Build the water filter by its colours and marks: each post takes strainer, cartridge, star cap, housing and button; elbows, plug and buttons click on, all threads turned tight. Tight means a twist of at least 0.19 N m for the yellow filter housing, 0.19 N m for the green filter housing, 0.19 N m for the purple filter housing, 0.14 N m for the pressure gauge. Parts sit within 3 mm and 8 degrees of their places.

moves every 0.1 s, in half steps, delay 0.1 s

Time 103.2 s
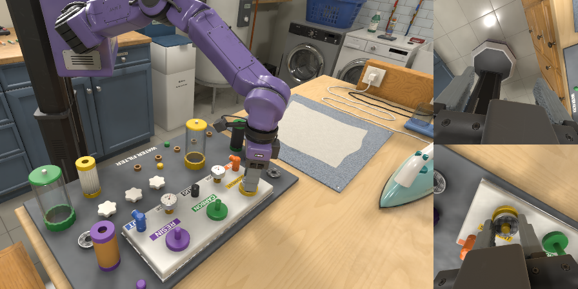C534 R530608375500600500492500400038e472520426 L484564514500600500523500403094e439505585

hold
hold
hold
R500502500500500500512
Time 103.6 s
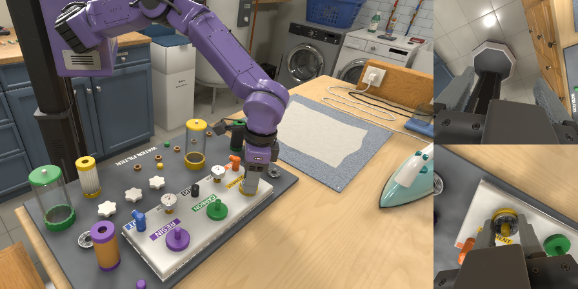C534 R530609375500600500492500400038e472521426 L484564514500600500523500403094e439505585

hold
hold
hold
R498498502
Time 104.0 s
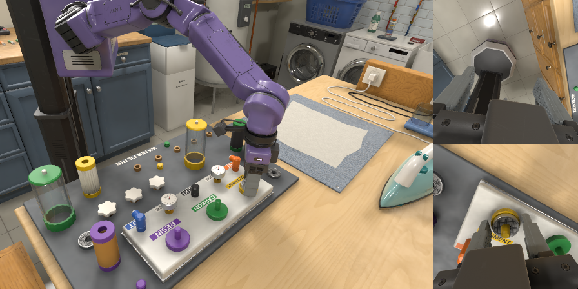C534 R530609375500600500492500400050e472521426 L484564514500600500523500403094e439505585

R498486502500502500500
R500472502500508500500
R507452509500530500500
R516440518500554500500
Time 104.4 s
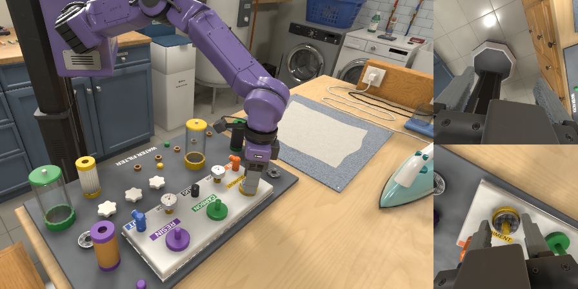C534 R530607375500600500490500401050e472520427 L484564514500600500523500403094e439505585

R533448538500574500500
R548468558500586500500
R560498573500594500500
R567522580500600500500e532544544
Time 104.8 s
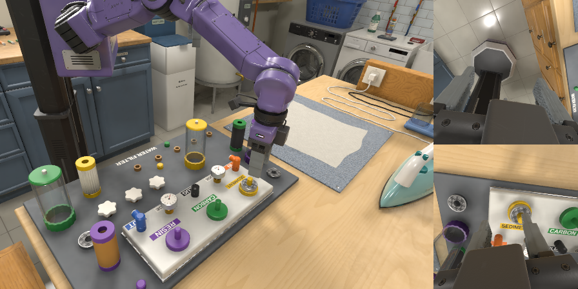C534 R536599382500600500451500413050e473518431 L484564514500600500523500403094e439505585

R569540580500604500500e533560540
R564548576500602500500
R555554566500594500500
R543554553502582500500
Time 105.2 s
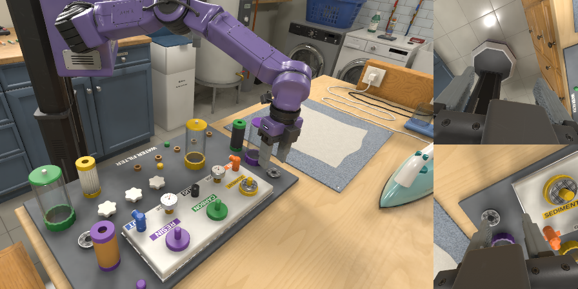C534 R547605395499600499411499455050e478526437 L484564514500600500523500403094e439505585

R529546535502562498500
R514536518502542498500
R507522507500524498500
hold
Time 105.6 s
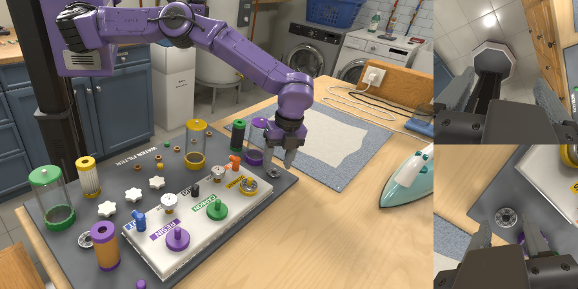C534 R551613400500600500401500488050e480535439 L484564514500600500523500403094e439505585

hold
R500500500500500500500
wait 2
R498512500
R496524501
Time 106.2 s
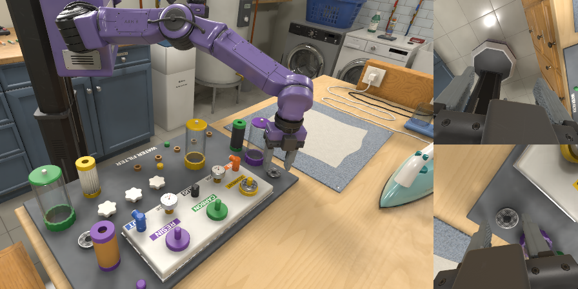C534 R552614401500600500400500490050e480536438 L484564514500600500523500403094e440505585

R496532501
R498530500
R500522500
R500512500500500500484
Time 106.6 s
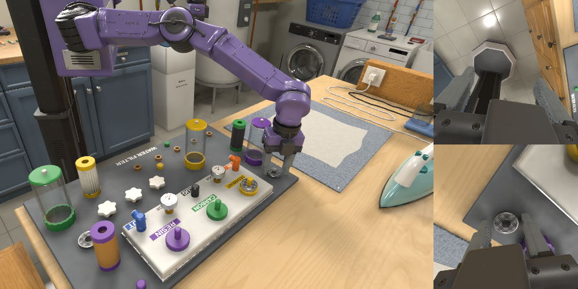C534 R551618401500600500400500490050e481538438 L484564514500600500523500403094e440505585

hold
hold
hold
hold
R500500500500500500496
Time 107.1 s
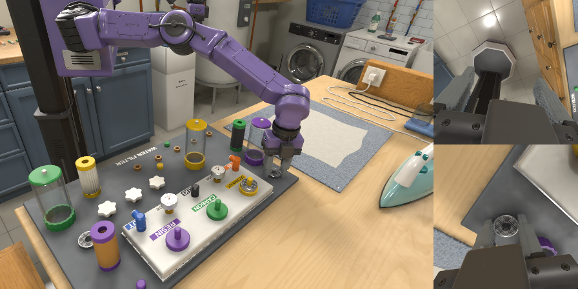C534 R551619401500600500400500490037e481539438 L484564514500600500523500403094e440505585

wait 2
R498484500
R498466498
R489432489
R477406475
R453398450e480418503
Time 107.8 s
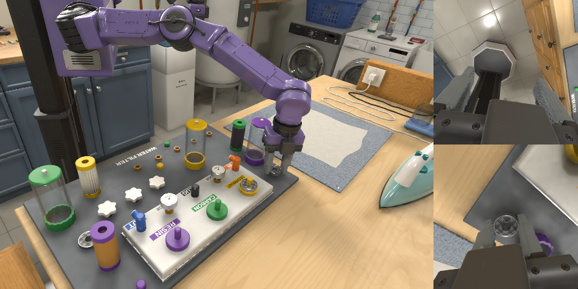C534 R551615400500600500400500490037e480535439 L484564514500600500523500403094e440505585

R432408428
R415432406
R406454393
R399472388
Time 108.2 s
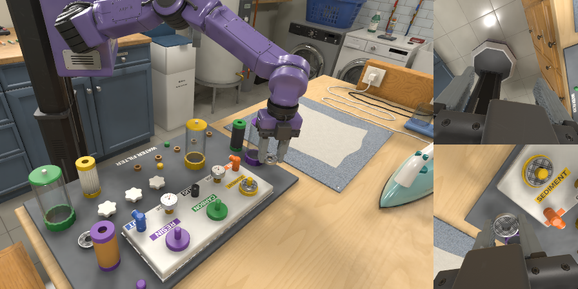C534 R542600390501600500400501490037e476522438 L484564514500600500523500403094e439505585

R397480386
R397486388e472474451
R401492392e474484451
R413504404e478496452
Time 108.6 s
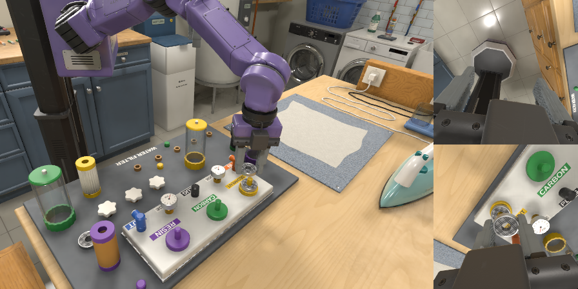C534 R525595371500600500400500490037e471515430 L484564514500600500523500403094e440505585

R430514422e483504458
R453522448
R474524471
R488516487
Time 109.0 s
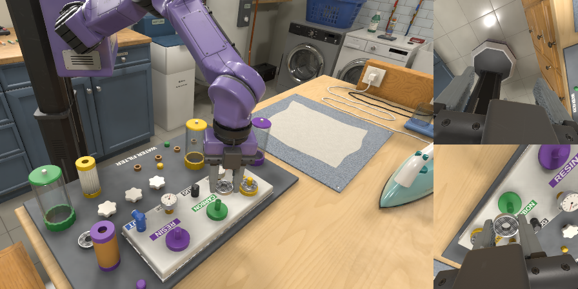C534 R512597357500600501400500490037e468514423 L484564514500600500523500403094e439505585

hold
hold
hold
R500510500
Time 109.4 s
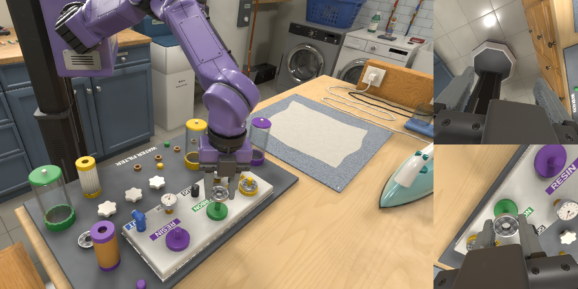C534 R511599355500600500400500490037e468515422 L484564514500600500523500403094e439505585

R500518500
R500528500
R500532500
R500536500
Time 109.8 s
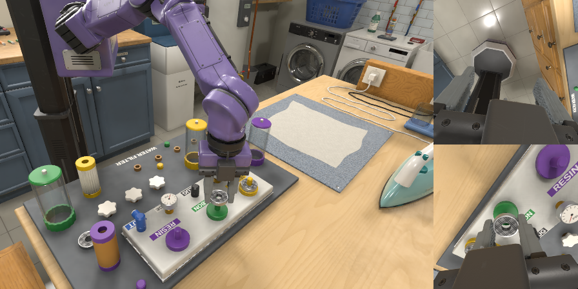C534 R511602355500600500400500490037e468517421 L484564514500600500523500403094e439505585

R500536500
R500530500
R500524502
hold
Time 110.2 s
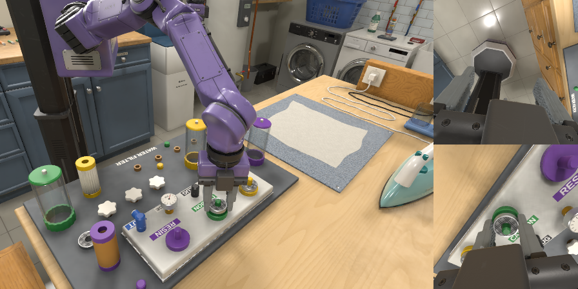C534 R511608355500600500400500490037e469520420 L484564514500600500523500403094e439505585

hold
hold
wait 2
R500502500500500500513
hold
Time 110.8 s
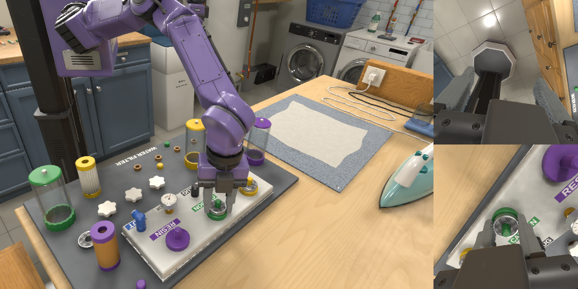C534 R511609355500600500400500490036e469520420 L484564514500600500523500403094e439505585

hold
hold
R500490500
R498472500
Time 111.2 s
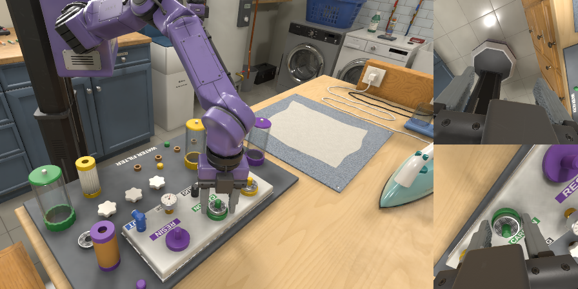C534 R511610355500600500400500490049e469520420 L484564514500600500523500403094e439505585

R487452496500508500500
R464436490500522500500
R433434482500546500500e482450514
R398446473500576500500e480450515
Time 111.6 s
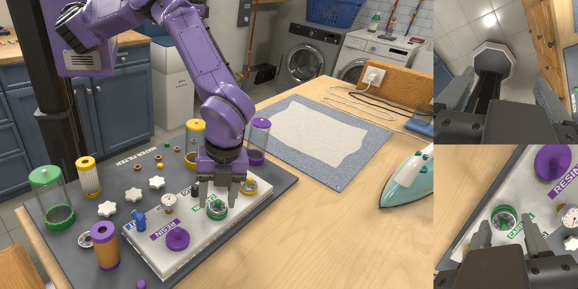C534 R509603355500600500400500494049e468516421 L484564514500600500523500403094e439505585

R373462466500602500500
R362472461500616500500
R358476462500620500500
R356476460500620502500e479478491
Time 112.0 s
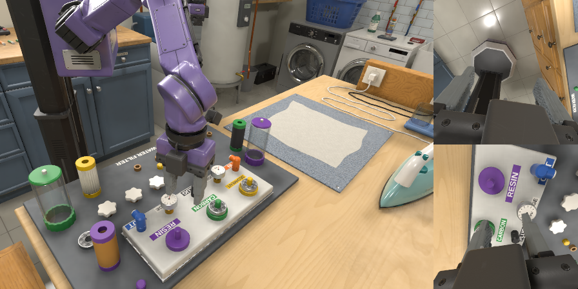C534 R491596350500600500410500544050e464508423 L484564514500600500523500403094e440505585

R356476462500618502500e480486486
R356476462500618502500e481492480
R364484463500612500500e481496474
R377496467500602500500e482502470
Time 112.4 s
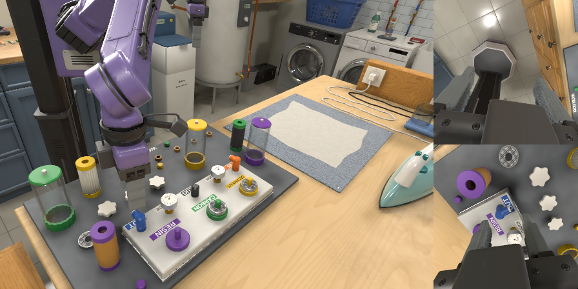C534 R467592343500600500458500591050e460505421 L484564514500600500523500403094e439505585

R404526474500576500500e487514465
R435564482500544502500e497530462
R464594490e503540463
R485608496e506546465
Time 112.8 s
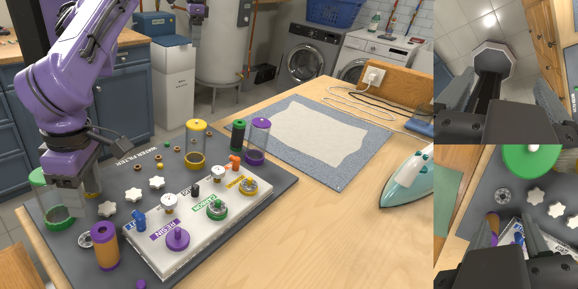C534 R449594338501600500505500600049e458507415 L484564514500600500523500403094e439505585

R496596499e506542471
R498572500
R498544502
hold
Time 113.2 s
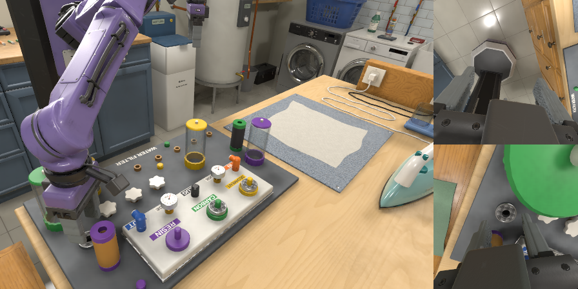C534 R447611338500600501508500600049e459514410 L484564514500600500523500403094e439505585

R500508502
hold
hold
hold
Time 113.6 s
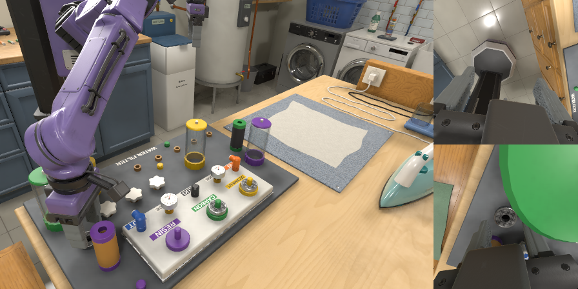C534 R447614338500600500507500600049e459515409 L484564514500600500523500403094e440505585

R500512500
R498524500
R498532500
R498532500
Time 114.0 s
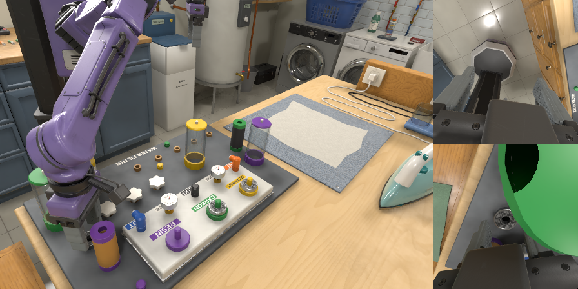C534 R447616338500600500508500600049e459516408 L484564514500600500523500403094e440505585

R500522500
R500510500500500500484
hold
hold
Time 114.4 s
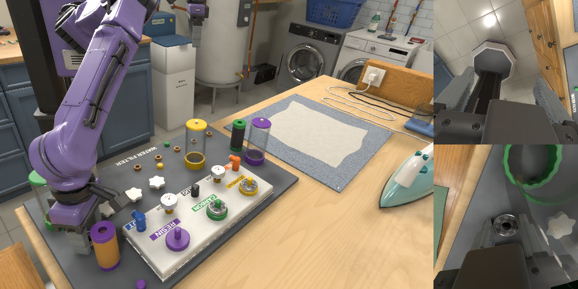C534 R447619338500600500507500600037e458518407 L484564514500600500523500403094e440505585

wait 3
R500486500
R500466500
R500432500
R500402500
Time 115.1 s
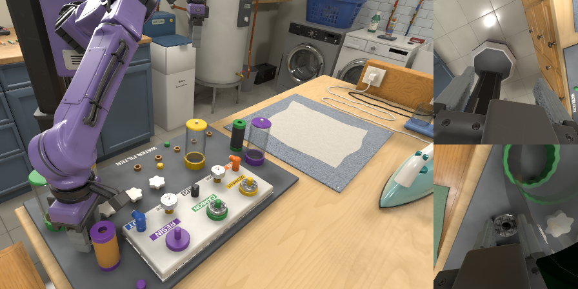C534 R447618338500600500508500600037e458517407 L484564514500600500523500403094e440505585

R506384501
R520384501500498500500e499456538
R550404500500482500500e504472534
R582430496500462500500
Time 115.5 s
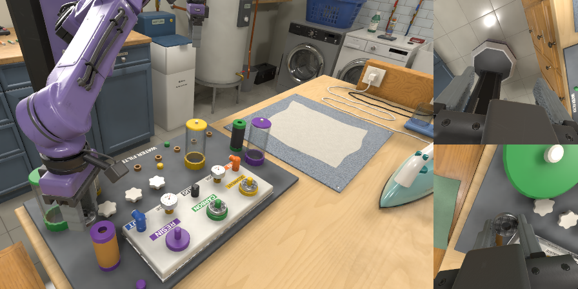C534 R448600338500600500507500600037e458509413 L484564514500600500523500403094e440505585

R614454493500444500500
R636470493500434500500
R644476494500430500500
R642480494500432498500e512528486
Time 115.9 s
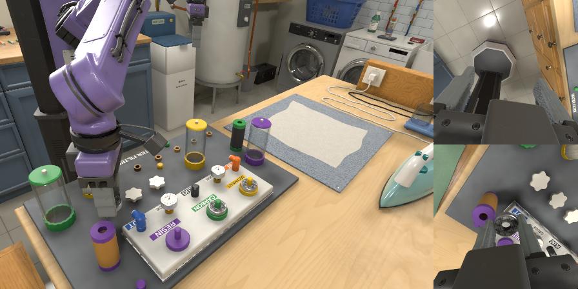C534 R465591337499600500481500598037e459508416 L484564514500600500523500403094e439505585

R625492496500440498500
R602510497500452498500
R570536497500470498500
R542556497
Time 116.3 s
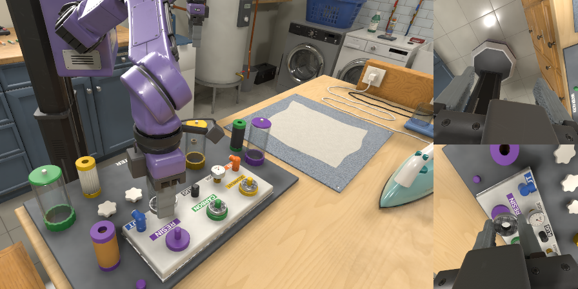C534 R486589336499600500447500585037e461513413 L484564514500600500523500403094e439505585

R520558497
R508546499
R502526500
hold
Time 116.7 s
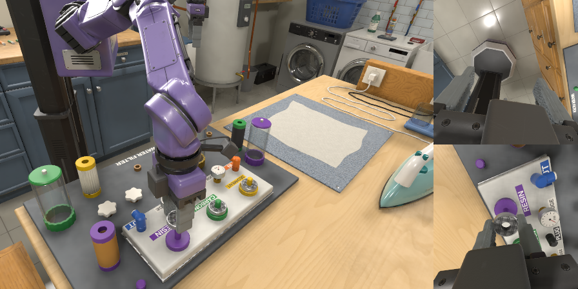C534 R492598335500600500442500582037e463519411 L484564514500600500523500403094e440505585

R498502502
hold
hold
hold
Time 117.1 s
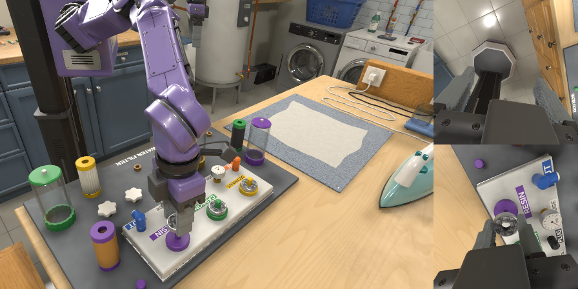C534 R492599336500600500442500582037e463519411 L484564514500600500523500403094e440505585

R500508500
R500518500500498502500
R500528500
R500532500
R500534500
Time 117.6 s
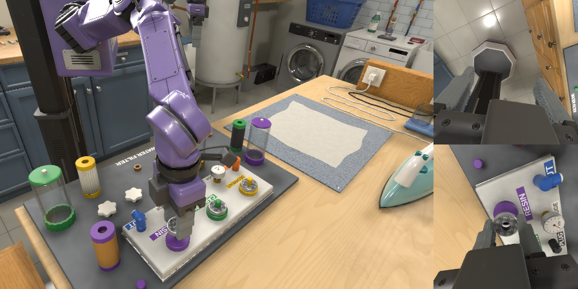C534 R492602336499600500442500581037e463521410 L484564514500600500523500403094e440505585

R500534502
R500530500
R500524502
R498514500
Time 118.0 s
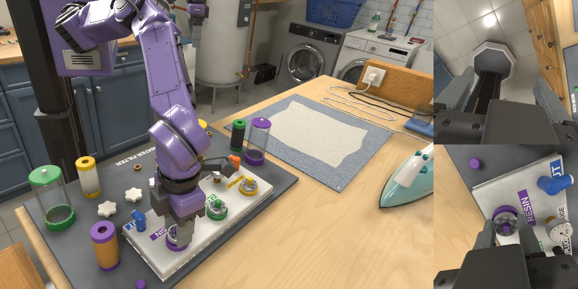C534 R492608336499600500442499581037e464523409 L484564514500600500523500403094e440505585

hold
R498502500
R500502500
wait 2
R500502500500500500513
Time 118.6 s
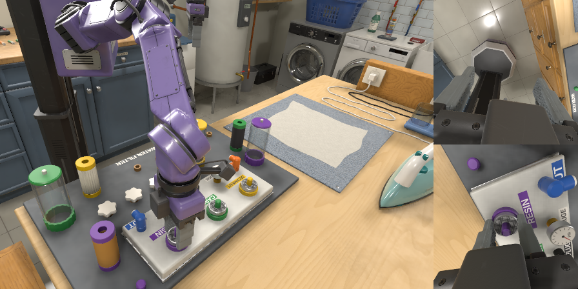C534 R492609336499600500442500581037e464524409 L484564514500600500523500403094e440505585

hold
hold
hold
R500490502
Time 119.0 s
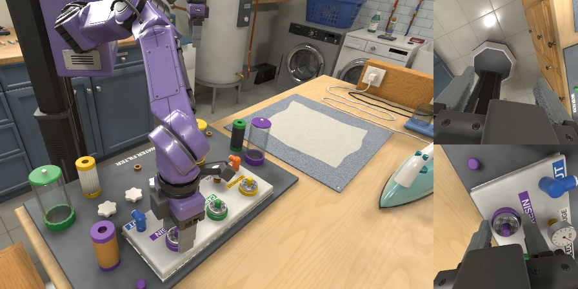C534 R492609336499600500442499581050e464524409 L484564514500600500523500403094e440505585

R500476500e501492510
R490454497500500500504
R473432493
R444422487
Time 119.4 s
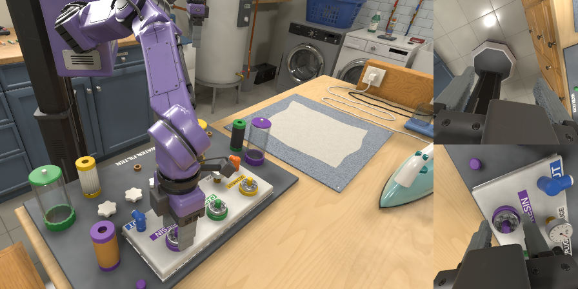C534 R492606335499600500442500581053e464523410 L484564514500600500523500403094e440505585

R410422477
R387432470
R379442467e463456491
R389460470e468470488
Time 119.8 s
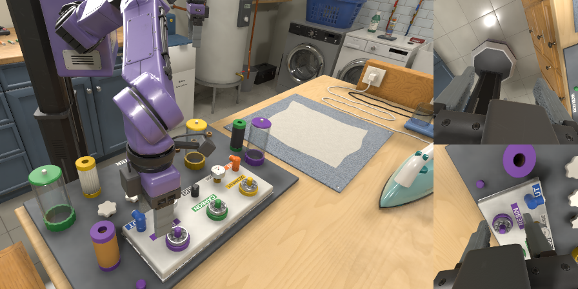C534 R480594332500600500442500581054e459514410 L484564514500600500523500403094e440505585

R408482475500500500500e476484487
R433504482
R461518491
R481520496
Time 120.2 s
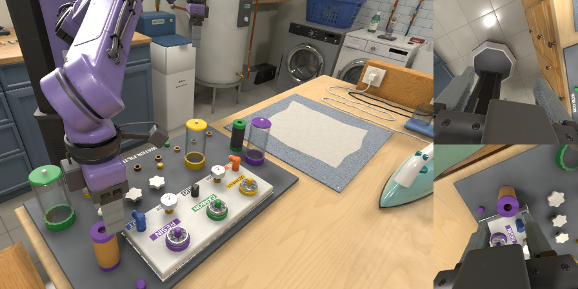C534 R463589328500600500442500581054e455510408 L484564514500600500523500403094e440505585

R494514499
hold
hold
hold
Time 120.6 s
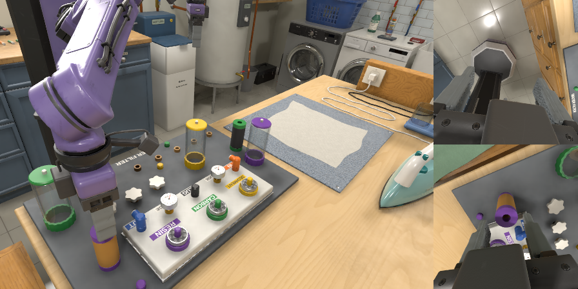C534 R461592327500600500442500581054e454511407 L484564514500600500523500403094e440505585

R498512500
R498526500
R498542500
R498552500
